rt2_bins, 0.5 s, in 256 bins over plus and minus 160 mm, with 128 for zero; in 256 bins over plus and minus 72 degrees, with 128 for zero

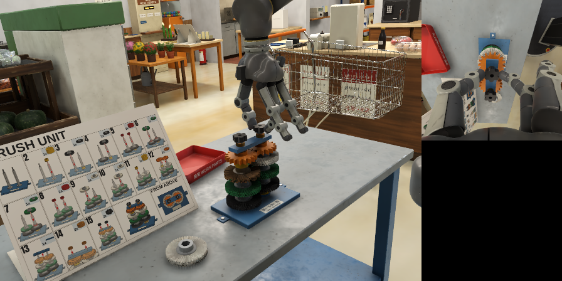R 496 254 1010, 0 0 -100, -98 -21 0, 28, tips 0 -26 176, 30 106 172, 0 25 178, -30 106 172. Base. Camera -225 771 1306, 83 -43 -35, -49 -87 -9

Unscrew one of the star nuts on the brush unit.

0 128 128 128 128 128 128 195 128 113 132 128 126 130 128 149 134 128 127 130 128 128 128
